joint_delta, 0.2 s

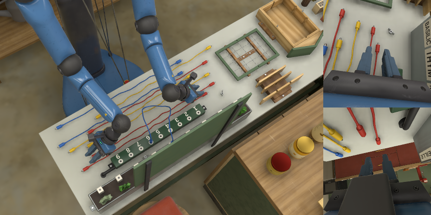R joints -9 20 70 -46 -94 -82, 558 -305 80, 4 -72 -69, 100 0 5, 26. L joints -15 21 68 -46 -98 -77, 554 255 80, 3 72 -69, 100 0 5, 26. Torso joints 757. Base. Camera 997 -348 1620, -28 25 -93, 56 83 6

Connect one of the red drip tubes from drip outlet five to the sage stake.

R486542377471524546500 L489545373477525540500 B500500500
